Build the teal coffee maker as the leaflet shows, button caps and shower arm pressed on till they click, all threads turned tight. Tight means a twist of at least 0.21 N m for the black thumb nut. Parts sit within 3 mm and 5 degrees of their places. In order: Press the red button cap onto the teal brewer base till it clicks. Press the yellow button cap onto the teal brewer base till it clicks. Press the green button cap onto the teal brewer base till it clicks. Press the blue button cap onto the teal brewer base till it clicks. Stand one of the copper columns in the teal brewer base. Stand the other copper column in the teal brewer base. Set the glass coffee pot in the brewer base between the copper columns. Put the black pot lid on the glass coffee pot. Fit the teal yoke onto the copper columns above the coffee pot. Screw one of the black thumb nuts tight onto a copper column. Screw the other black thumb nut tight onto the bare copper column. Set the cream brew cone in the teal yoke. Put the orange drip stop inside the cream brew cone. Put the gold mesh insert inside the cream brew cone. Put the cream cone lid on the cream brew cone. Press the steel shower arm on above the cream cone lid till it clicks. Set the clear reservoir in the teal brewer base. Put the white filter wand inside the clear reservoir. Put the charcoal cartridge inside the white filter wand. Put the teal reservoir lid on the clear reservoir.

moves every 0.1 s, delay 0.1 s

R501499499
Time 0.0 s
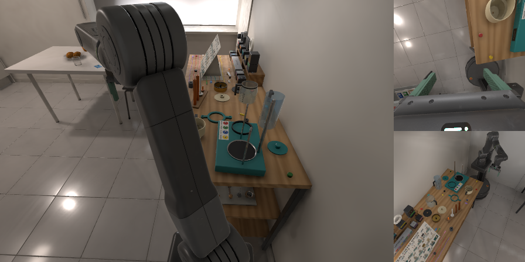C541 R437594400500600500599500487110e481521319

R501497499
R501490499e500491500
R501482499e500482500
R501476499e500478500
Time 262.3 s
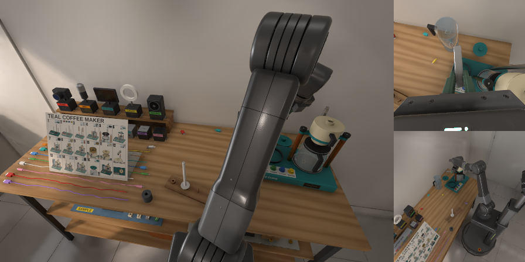C541 R595617416500590543599496510017e538525328

R551481490504512500500
R551482490505512501500
R550483490505511501500
R549484490505511501500
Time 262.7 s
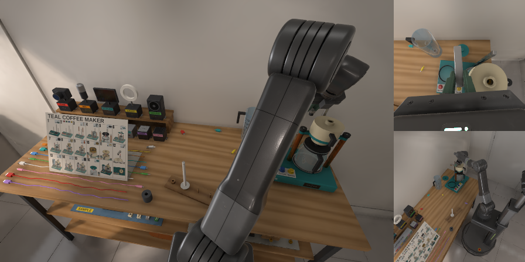C541 R618609412507588548600497491017e546528327

R539489492504509501500
R527493494503506500500
R513496496
hold
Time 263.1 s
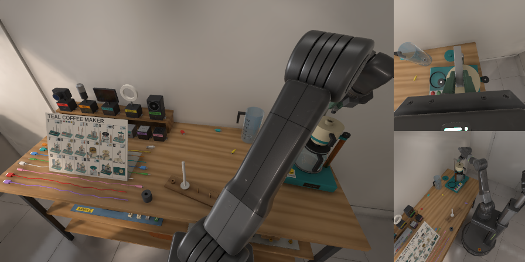C541 R637605409512585552597500477017e555532328

R498499499500501500500
hold
hold
hold
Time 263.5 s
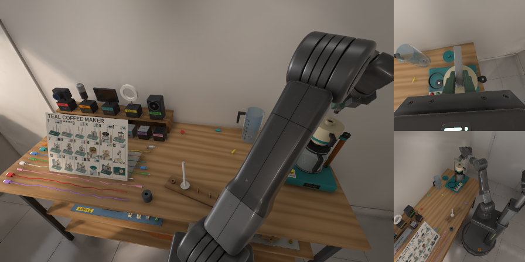C541 R637605409512585551597500476017e555532328

hold
R498498500
R497498500
hold
R498499499
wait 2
R499509499
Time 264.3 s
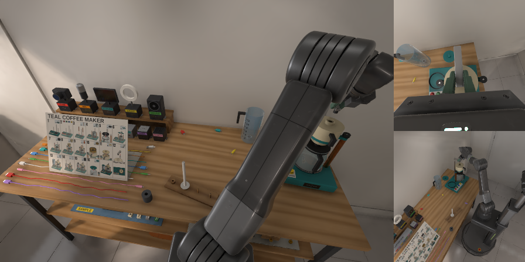C541 R637605409512585551597500476017e555532328

R499518499500499500500
R500518500
R499513499
R498506499
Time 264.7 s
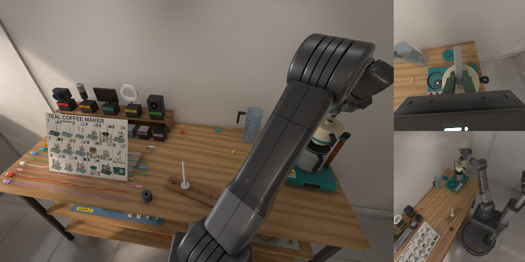C541 R637611409512585551597500477017e556534329

R499503500
hold
hold
R498498499500500499511
hold
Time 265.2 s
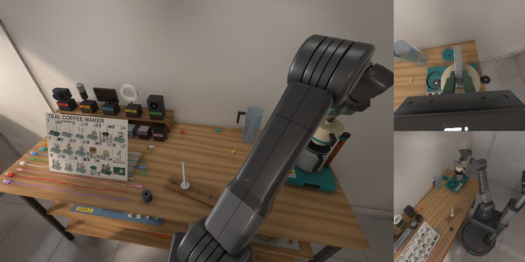C541 R637613409512585551597500477017e556534329

R499499500500500500500
R499499500
hold
hold
